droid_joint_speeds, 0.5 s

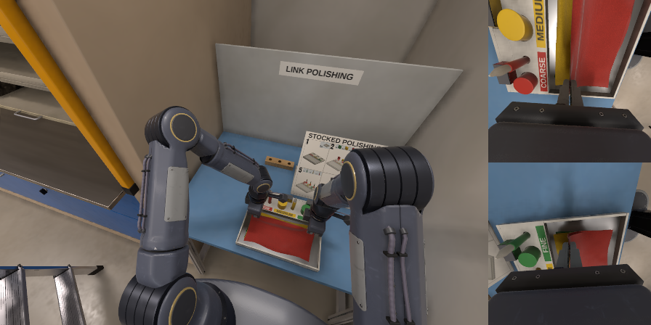R joints -37 56 -34 105 17 30 90, 442 -105 65, 0 0 -100, -100 0 0, 2. L joints 2 51 17 106 -54 42 -33, 441 107 66, 0 0 -100, -100 0 0, 2. Torso joints 592. Base. Camera 49 26 786, 65 22 -73, 32 -95 0

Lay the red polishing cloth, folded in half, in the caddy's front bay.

[0.08, 0.11, 0.03, -0.12, 0.02, 0.00, -0.02, 1.00, 0.04, 0.12, 0.00, -0.12, -0.05, 0.01, -0.02, 1.00, -0.001, 0.000, 0.000, 0.000]
